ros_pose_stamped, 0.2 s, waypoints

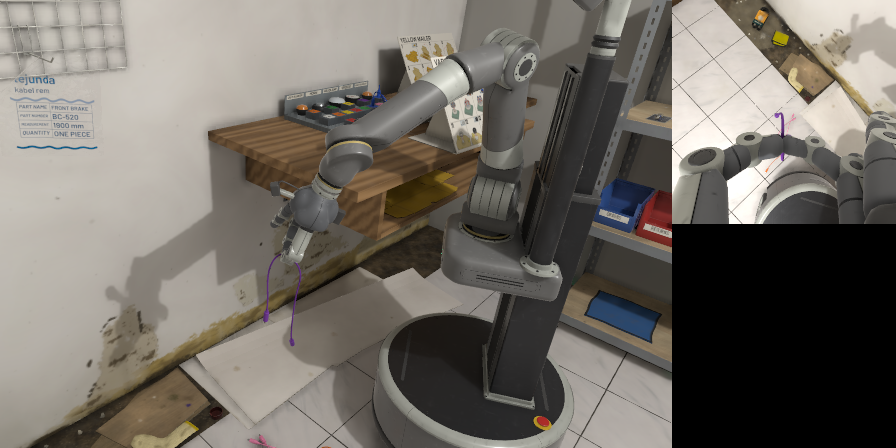R 506 381 788, 43 4 -90, 29 -95 9, 0, tips 0 -12 159, 30 105 172, 0 6 161, -30 95 176. Base. Camera 218 1287 1351, 18 -87 -45, -97 -23 7
pose: {position: {x: 0.5065, y: 0.3814, z: 0.7877}, orientation: {x: 0.964, y: 0.152, z: 0.219, w: 0.013}}
gripper: {position: 0.0000}
thumb: {thumb_x: 0.0000, thumb_y: -0.0121, thumb_z: 0.1586}
index: {index_x: 0.0303, index_y: 0.1054, index_z: 0.1720}
middle: {middle_x: 0.0000, middle_y: 0.0062, middle_z: 0.1614}
ring: {ring_x: -0.0303, ring_y: 0.0946, ring_z: 0.1762}
base: {forward: 0.0000, left: 0.0000, turn_left: 0.000}

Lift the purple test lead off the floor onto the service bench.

pose: {position: {x: 0.5066, y: 0.3813, z: 0.8081}, orientation: {x: 0.964, y: 0.152, z: 0.219, w: 0.014}}
thumb: {thumb_x: 0.0000, thumb_y: -0.0024, thumb_z: 0.1526}
index: {index_x: 0.0303, index_y: 0.1086, index_z: 0.1697}
middle: {middle_x: 0.0000, middle_y: -0.0099, middle_z: 0.1505}
ring: {ring_x: -0.0303, ring_y: 0.0948, ring_z: 0.1763}
